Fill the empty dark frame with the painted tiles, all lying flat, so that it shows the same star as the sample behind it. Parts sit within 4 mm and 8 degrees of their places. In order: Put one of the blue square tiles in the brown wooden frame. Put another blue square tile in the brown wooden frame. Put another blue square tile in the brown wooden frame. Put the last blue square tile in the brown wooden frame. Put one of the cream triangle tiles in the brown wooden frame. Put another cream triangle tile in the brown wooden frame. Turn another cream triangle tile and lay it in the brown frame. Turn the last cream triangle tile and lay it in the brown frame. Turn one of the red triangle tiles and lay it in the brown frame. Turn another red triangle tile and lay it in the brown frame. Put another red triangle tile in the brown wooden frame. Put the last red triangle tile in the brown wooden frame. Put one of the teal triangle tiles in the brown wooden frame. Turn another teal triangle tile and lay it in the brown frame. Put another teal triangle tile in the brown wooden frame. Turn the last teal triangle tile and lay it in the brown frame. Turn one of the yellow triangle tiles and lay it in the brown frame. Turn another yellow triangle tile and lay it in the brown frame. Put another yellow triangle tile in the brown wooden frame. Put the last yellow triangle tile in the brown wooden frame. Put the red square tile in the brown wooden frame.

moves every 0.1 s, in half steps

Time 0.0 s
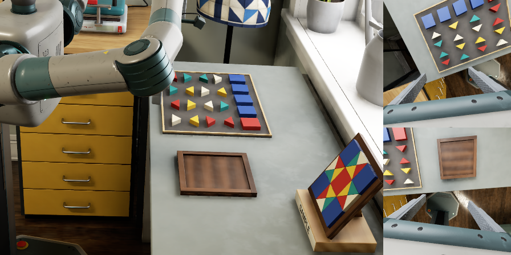C529 R494688640500600500484500401128e485634556 L503690775500600500484500401128e428625815

R497498498 L497498498
hold
L497500501
L500502504498500499500
L502504508497500498500
L504508512495502497500
L505510515495502497500
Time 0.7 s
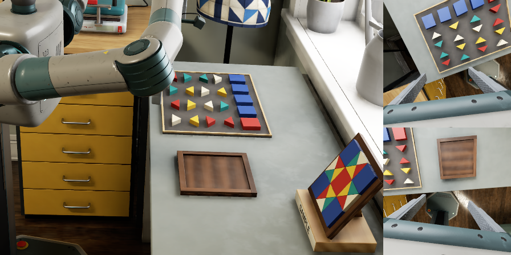C529 R494688639500600500484500401128e485633556 L503691776501600498484498401128e428627817

L507514519493504496500
L510520522490504496500
L511526523490506496500
L516530524489506495500
L520536521489508495500e505564519
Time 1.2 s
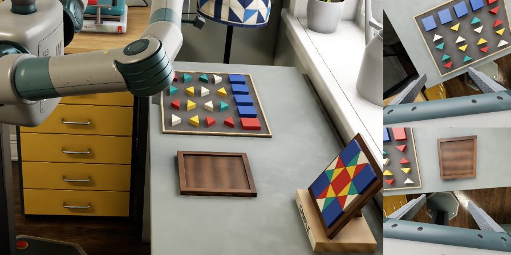C529 R494688640500600500484500401128e485633556 L506695780503600492481493402128e426636820

L522540518489510495500e512576519
L526546516489512495500e517584518
L530550512488514493500e522586514
L537554504488516493500e529588511
L542558497488518493500e538592507
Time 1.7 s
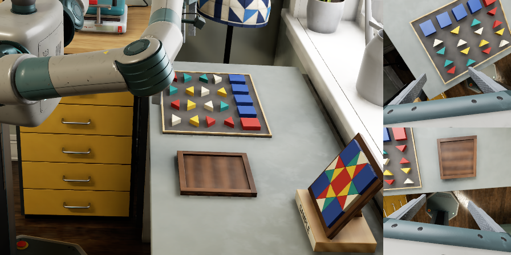C529 R494688640500600500484500401128e485634556 L512705784506598482472484405128e429652823

L548560487490522494500
L553560478490524494500
L559558468491528495500
L563556459493530493500e576582483
L568552450495532492500e582570477
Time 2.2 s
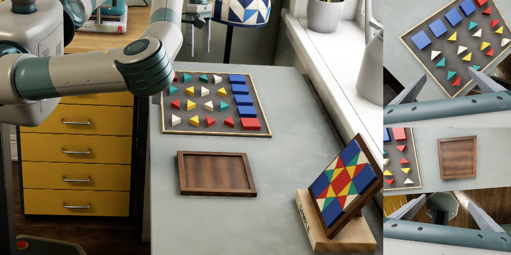C529 R494688639500600500484500401128e485633556 L524718780505596473455478414128e440670822

L572544443498534492500e590556468
L575536435499538490500e596548462
L577530428502540489500e599536457
L574522425504540490500e596526453
L567514424507540493500e593514451
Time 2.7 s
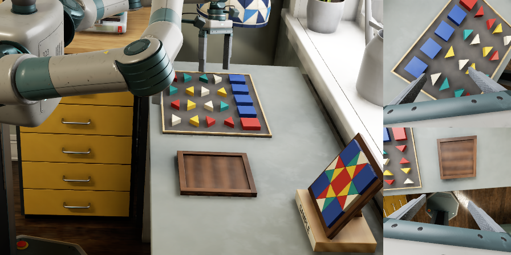C529 R494688639500600500484500401128e485633556 L539726767503596471433481429128e459679815

L562506425507540493500e592502449
L555498428510540492500e588490448
L550492430511540493500e581482449
L544486436513538494500e576476448
L538480441513536494500e571468449
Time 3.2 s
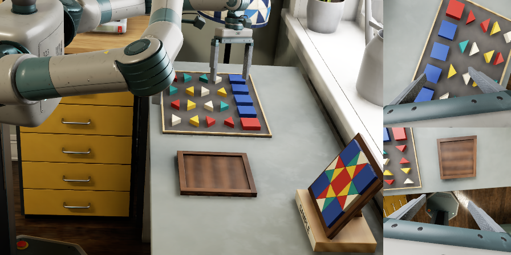C529 R494688639500600500484500401128e485633556 L551727753499597477414488450128e476677805

L534476448515534495500e561460453
L530474455515532495500e556460454
L527472460515530495500e551456459
R498498499 L524472465515528495500e545458457
L519472472515526495500e541454460
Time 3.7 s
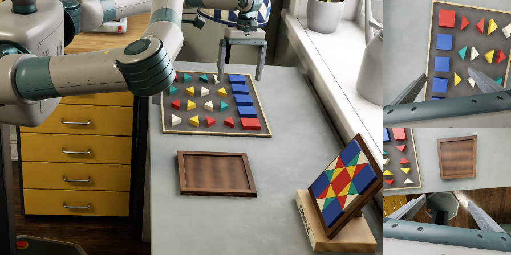C529 R494688639500600500484500401128e485633556 L558722744498599487405494470128e487669796

L518472478515522495500e533460466
L516472482514520497500e530462467
L514472485511516497500e525466471
L512476488511514497500e520472475
L510480492508510498500e515472479
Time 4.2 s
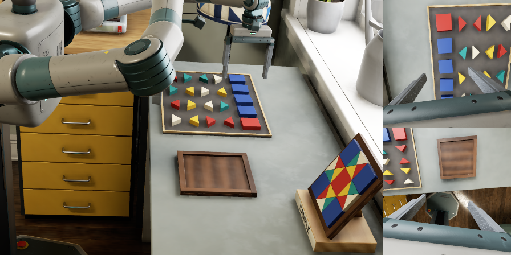C529 R494688640500600500484500401128e485633556 L561718740499600496402498483128e492661791

L506484494508508498500
L503486495505506499500
hold
L499494497
hold
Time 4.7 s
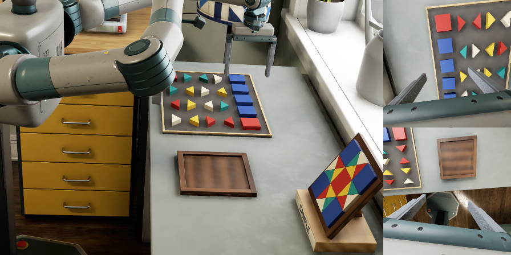C529 R494688640500600500484500401128e485633556 L563715739500600500401500488128e494658788

hold
hold
hold
L495494497
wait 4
R493498489 L496500491500500500460
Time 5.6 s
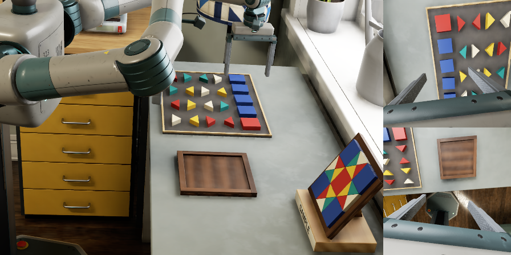C529 R494688640500600500484500401128e485633556 L562715739500600500401500488128e494658789

R489498477 L498504480500500500460
R482498454 L499512464500502500460
R475498433 L501518449500502500482
R467500407 L503532434
R458498388e439518397 L503544422501502498500
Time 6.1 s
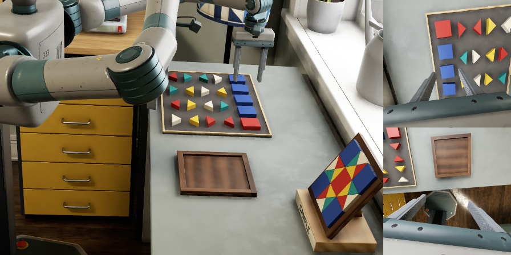C529 R491688630500600500484500401128e481635547 L563718732500600500401500488069e497659785

R452498375e424520386 L503556422
R448498367e412522383 L502558428
R449498365e404528385 L501552449500502500500
R449500365e396534387 L500544465
R449500365e388540392 L500532481
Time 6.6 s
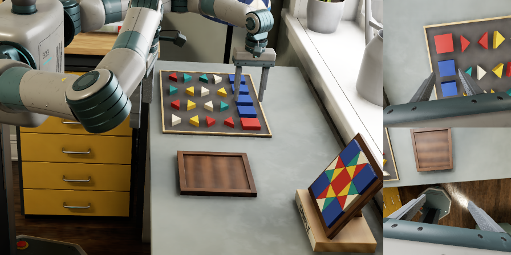C529 R483688606500600501484501401128e462640523 L564728720500600501401500490069e502664778

R450500364e380538401 L499522490
R450498364 L498510496
R449498365
R451498374
R454500383
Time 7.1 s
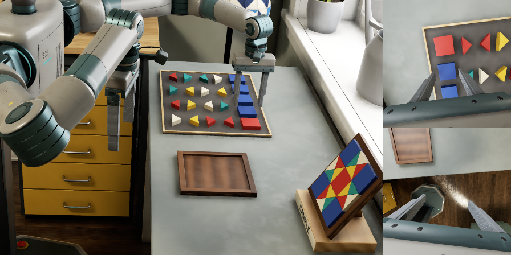C529 R472688576500600501484501401128e436648504 L564732718500600500400500490069e503665777

R464498405
R472498427
R482498454
R487498471
R492498486
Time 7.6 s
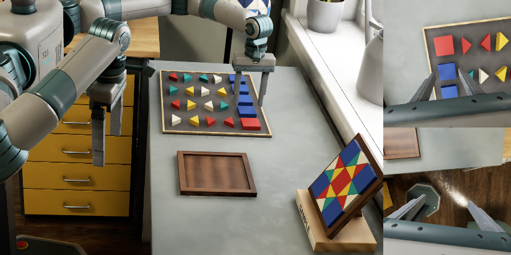C529 R466688561500600500484500401128e421654498 L564732718500600500400500490069e503665777

hold
hold
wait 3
L498498503
R496498502
hold
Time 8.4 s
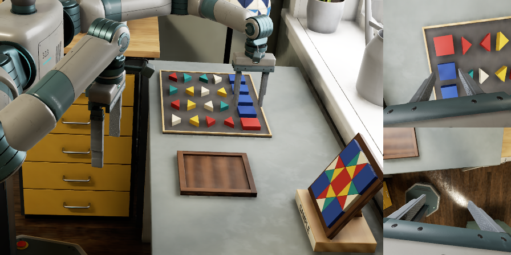C529 R466688560500600500484500401128e420654497 L564732718500600500400500490069e503665778

hold
hold
L499514502
L499528502498502499500
L499534502
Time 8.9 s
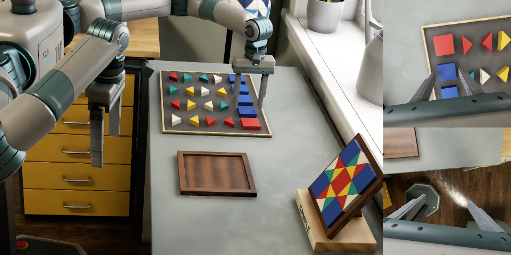C529 R466688560500600500484500401128e420654497 L564734718500600500400500490069e503666778

L499528502
L499516502
L497508501
hold
hold
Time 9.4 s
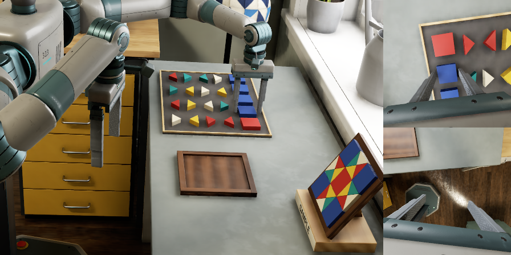C529 R466688560500600500484500401128e420654497 L564738719500600500400500491069e502668778

hold
L499498502500500500481
hold
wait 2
L498494499
L497484501
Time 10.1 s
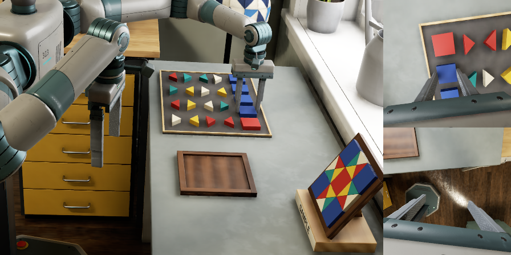C529 R466688560500600500484500401128e420654497 L564738719500600500400500491055e502668778

L496472491
L494458475e511474481
Re497492501 L491454445
L487456414
R498498499 L481466390
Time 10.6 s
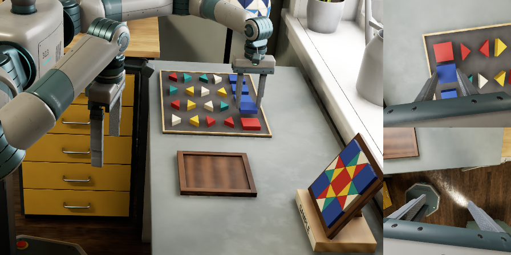C529 R466688560500600500484500401128e420653497 L563731711500600500400500491055e505664774

L480472375
L479480370500502500500
L478484367
L479486365e539490397
L479490365e536490395
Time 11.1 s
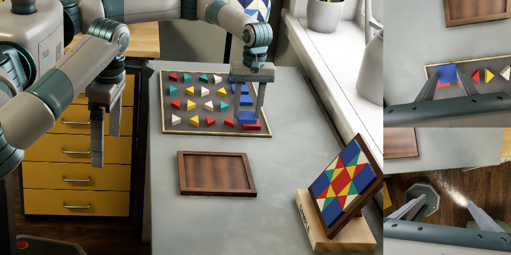C529 R466688560500600500484500401128e420653497 L560727688500600500400500492055e513662756

L479490365
L479492365498502499500
L478496367
L478498367
L478500367e515496376
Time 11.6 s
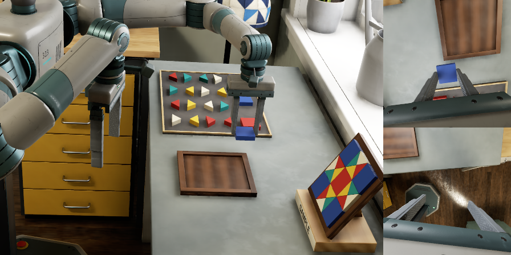C529 R466688560500600500484500401128e419653497 L556726660500600500400500492055e519661734

L478502367
L478504367
L478504367498502499500
L480508371
L481512378
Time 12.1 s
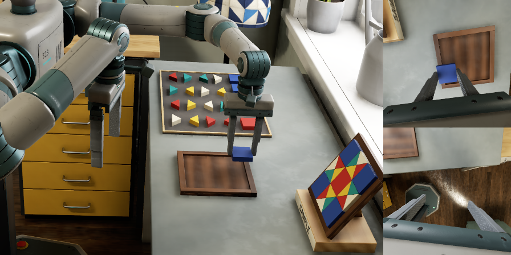C529 R466688560500600500484500401128e420652497 L552727632500600500400500493055e520661708

L483516398e484512392
L487518422e484508415
L492516448
L494514471
L495510485
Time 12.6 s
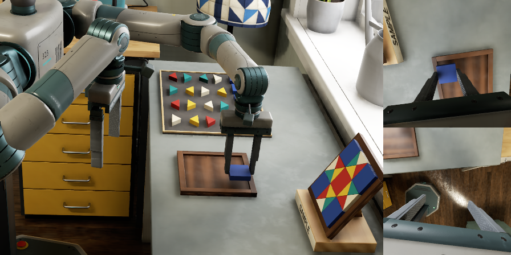C529 R466688560500600500484500401128e420653497 L550731613500600500400500493055e517663692

hold
hold
hold
hold
L498504503
L500510504
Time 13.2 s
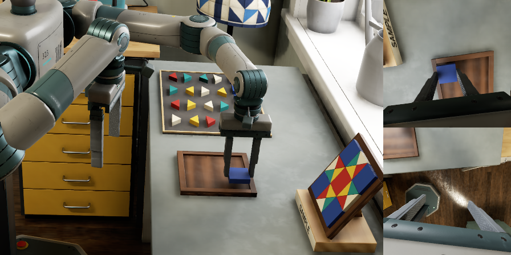C529 R466688560500600500484500401128e420653497 L549732612500600500400500493055e517664692

L500516504
L500518504
L499520502
L500518500
L501514498
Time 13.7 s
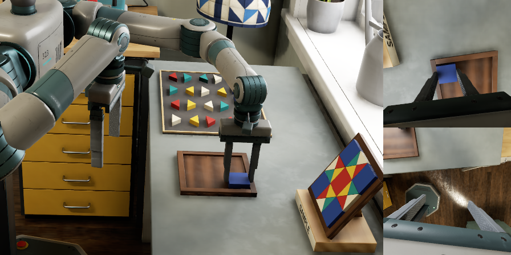C529 R466688560500600500484500401128e420653497 L550736612500600500400500493055e517666691

L502508497
L501504498
hold
hold
hold
L499498502500500500510
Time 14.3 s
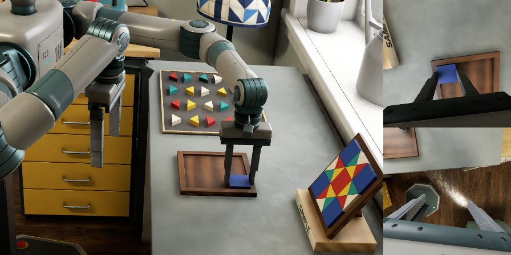C529 R466688560500600500484500401128e420653497 L550738612500600500400500493055e517667691

L499498502500500500507
hold
hold
L498492503
L498482503
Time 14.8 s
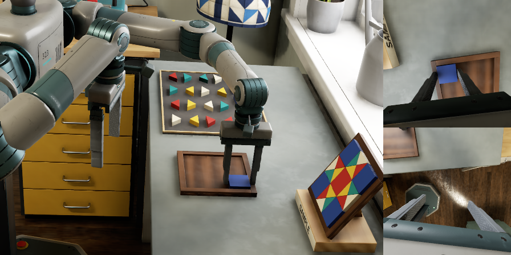C529 R466688560500600500484500401128e420653497 L550738612500600500400500493062e517667690

L498472518
L501466540
L505466573
L508470606500498500500e519482596
L512476627500498500507e516484620
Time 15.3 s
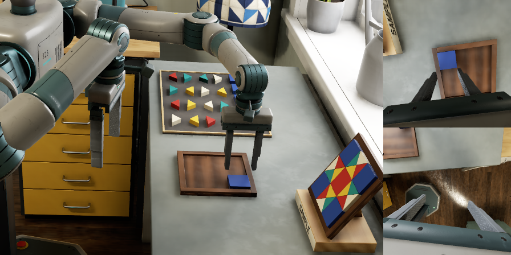C529 R466688560500600500484500401128e420653497 L551732621501600500400501493062e519664701

L512480638e512484627
L513484644
L512486646501498503500
L511488647
L511490647
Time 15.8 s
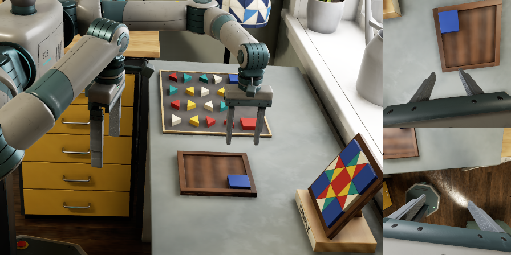C529 R466688560500600500484500401128e420653497 L554728652500600499400500492069e520662728

L511492647502498501500e481498620
L512494646e475500618
L512494646e470500615
L512496646500498500500e466500610
L514498647
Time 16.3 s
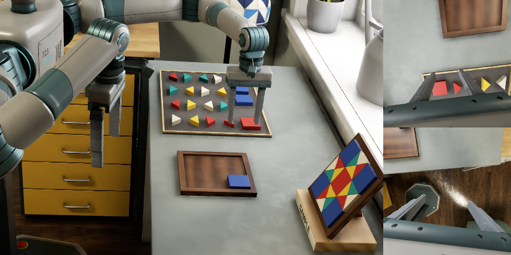C529 R466688560500600500484500401128e419652497 L557728679500600500400500491069e514662754

L514500647
L512500646502498501500
L511500647
L511502647502496501500e450502586
L512504646
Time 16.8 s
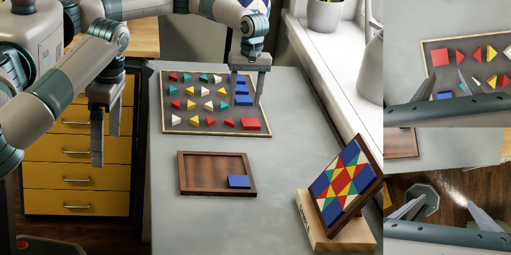C529 R466688560500600500484500401128e419653497 L560728712500600500401500489069e504663774

L512508641
L512510634500498500500
L510512614
L506512590
L505512561
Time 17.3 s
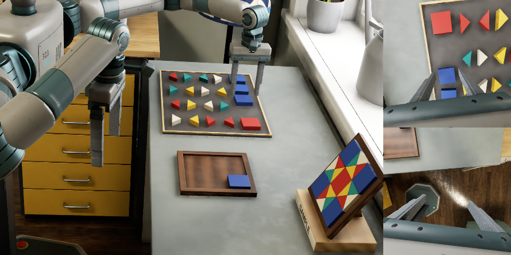C529 R466688560500600500484500401128e420653497 L562731736500600499401500488069e495665788

L500512538
L500510519
hold
hold
hold
hold
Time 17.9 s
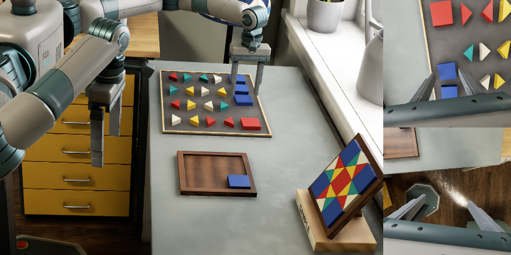C529 R466688560500600500484500401128e420653497 L563732740500600500401500488069e493666790

R497498501 L497512501e501496498
L499524502e506502494
L499530502e505510496
L498526499
L498516499
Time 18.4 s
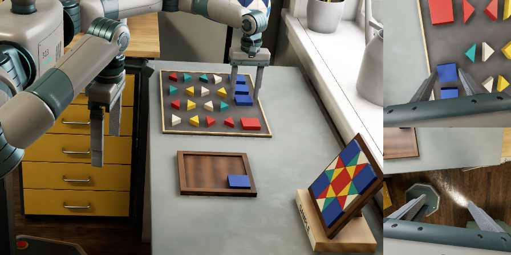C529 R466688560500600500484500401128e420652497 L563737740500600500401500488069e493667790

L497510501
hold
hold
hold
L498498499500500500481
hold
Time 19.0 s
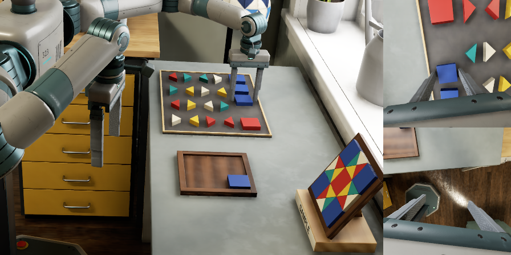C529 R466688560500600500484500401128e419652497 L563738740500600500401500488069e493668790

hold
hold
L497492501
L497482501
L496470491
L493458473
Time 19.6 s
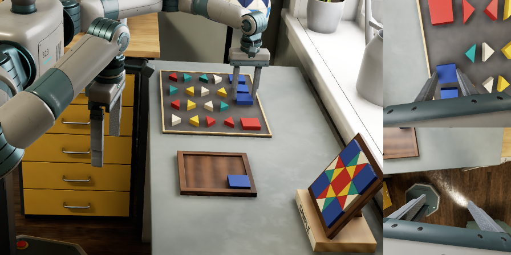C529 R466688560500600500484500401128e419652497 L563736739500600500401500488055e493667790

L491454443
L485456409
L480464383500502500500e545482441
L478472367e548480433
L477478362500502500500
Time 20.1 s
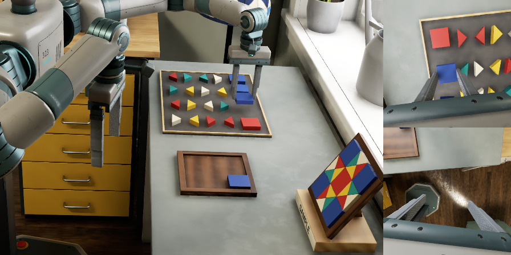C529 R466688560500600500484500401128e420653497 L561729724500600500401500488055e500663782

L476484359500502500500
L476488359
L476490359
L476492359498502499500e547494404
L476494359498504499500e544492398
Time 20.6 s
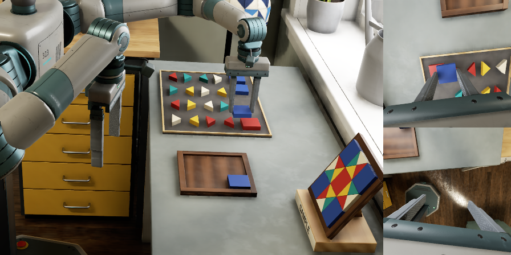C529 R466688560500600500484500401128e420652497 L556726695500600501401500490055e510662764

L475498361e542492390
L475502361e537498389
L476502359499502502500e533504384
L476504359e528506381
L476510363500502500500e522506380
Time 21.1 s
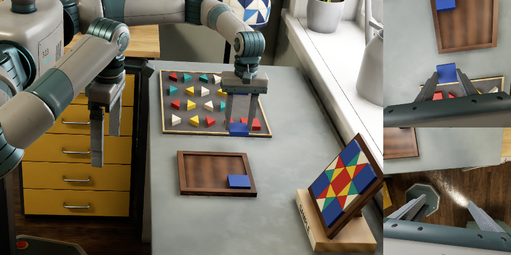C529 R466688560500600500484500401128e419652497 L551727663499600501400499492055e518661741

L477514373498502499500
L481516392
L485518418498502499500
L489518444
L494516468
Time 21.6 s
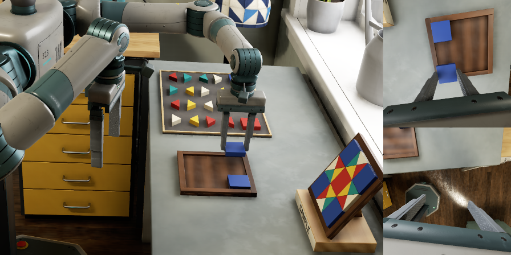C529 R466688560500600500484500401128e420653497 L548730642500600500400500493055e520663722

L497512486
hold
hold
L497498501
hold
hold
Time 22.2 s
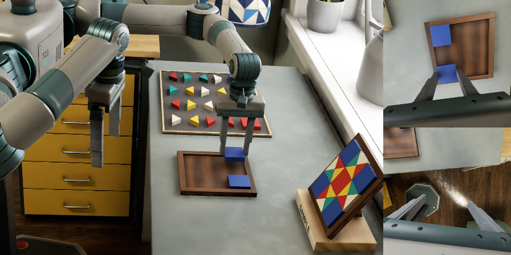C529 R466688560500600500484500401128e420653497 L548732639500600500400500493055e520664720

L498504503
L498508503
L498514503
L498516503
L498520503
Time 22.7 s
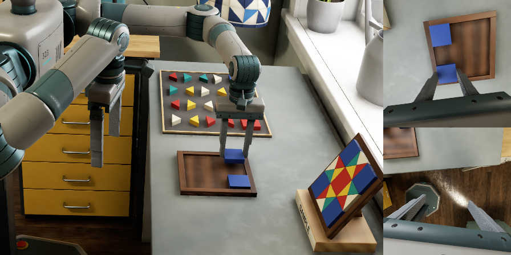C529 R466688560500600500484500401128e420653497 L548734639500600500400500493055e520665720

L499520506
L500516507
L502510508
hold
hold
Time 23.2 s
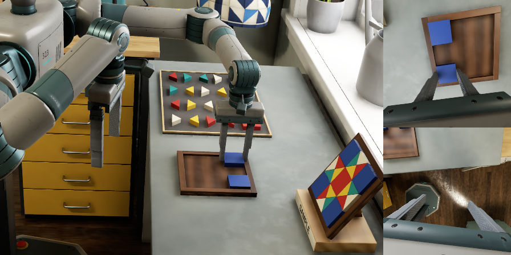C529 R466688560500600500484500401128e420653497 L548737640500600500400500493055e520667721

hold
L499498502500502500510
L499498502500502500507
L499496502
L499488502
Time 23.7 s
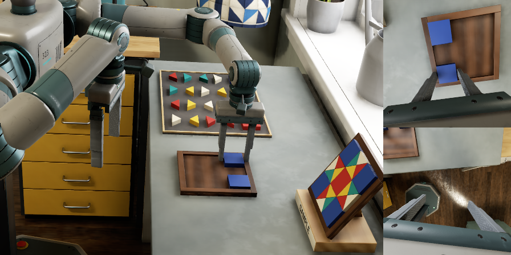C529 R466688560500600500484500401128e420653497 L548737640500600500400500494062e520667721

L499478506
L500470526e500480516
L504466551e497478543
L507468584e495482570
L509472608500500500507e489486594
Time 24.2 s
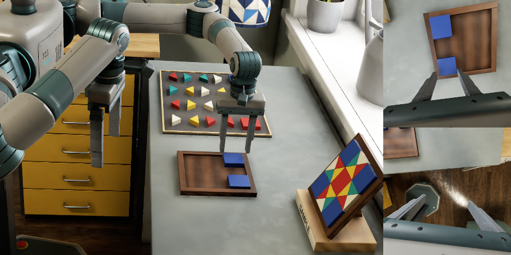C529 R466688560500600500484500401128e420652497 L549733645500600500400500494062e520664727

L512476627e485490606
L513480632500502500500e479494611
L514486635e473498613
L513488637e470496606
L513490637
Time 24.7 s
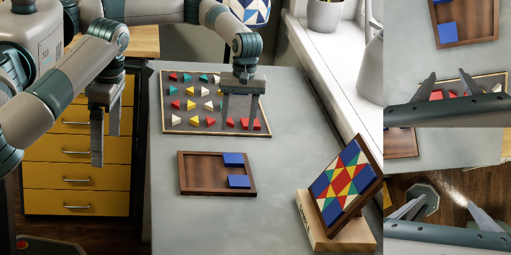C529 R466688560500600500484500401128e419652497 L552729670500600500400500495069e515662750

L512492638
L512494638500502500500
L513494639
L514496638e453502588
L514496638e453500581
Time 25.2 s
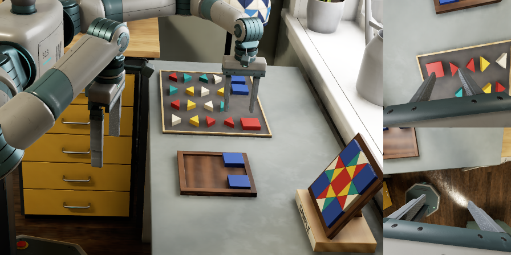C529 R466688560500600500484500401128e419653497 L555728698500600499400500496069e506663772

L513498637e450500577
L513500637502502501500
L513502637
L513502637
L513504637
